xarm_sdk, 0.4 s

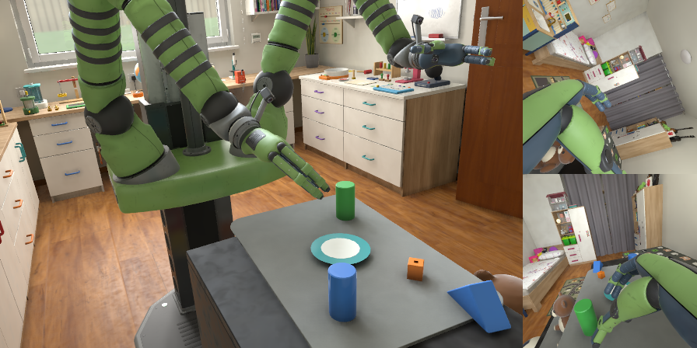R 595 53 71, 43 58 -70, 90 -38 24, 63, tips 15 1 145, 23 78 144, 6 78 144. L 537 415 258, 67 -73 9, -74 -66 14, 118, tips 15 27 141, 23 -110 144, 6 -110 144. Camera 1176 -299 364, -86 36 -36, 42 91 -8
right.set_servo_cartesian([594.6, 52.5, 70.9, 161.0, -42.6, 80.4])
right.set_gripper_position(451)
right.move_thumb(15.1, 0.7, 145.2)
right.move_index(22.7, 78.3, 143.6)
right.move_middle(6.1, 78.5, 143.8)
left.set_servo_cartesian([536.5, 414.7, 257.5, 56.7, -80.4, 75.5])
left.set_gripper_position(850)
left.move_thumb(15.1, 27.5, 140.9)
left.move_index(23.2, -110.2, 143.8)
left.move_middle(6.1, -110.3, 143.7)

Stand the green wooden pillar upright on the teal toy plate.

right.set_servo_cartesian([594.6, 56.2, 69.4, 161.1, -42.7, 80.4])
right.set_gripper_position(426)
right.move_thumb(15.1, 3.2, 145.1)
right.move_index(22.7, 78.5, 143.6)
right.move_middle(6.0, 78.7, 143.7)
left.set_servo_cartesian([536.2, 414.7, 257.6, 56.5, -80.4, 75.8])
